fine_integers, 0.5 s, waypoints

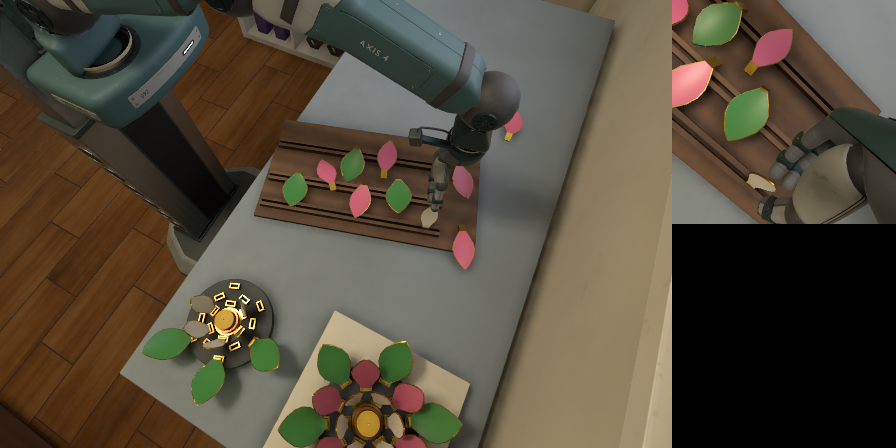R 714 72 116, 16 -58 -80, -21 77 -60, 18, tips 15 30 124, 21 64 126, 4 64 126. Base. Camera 701 -266 710, -21 32 -92, 89 46 -4
71435,7204,11613,-3895,28723,-9608,1832,1540,3034,12400,2138,6358,12554,447,6374,12566,0,0,0

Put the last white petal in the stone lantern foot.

71438,6968,8296,-3762,28757,-9621,1783,1544,3031,12397,2138,6376,12521,449,6370,12569,2,0,-1
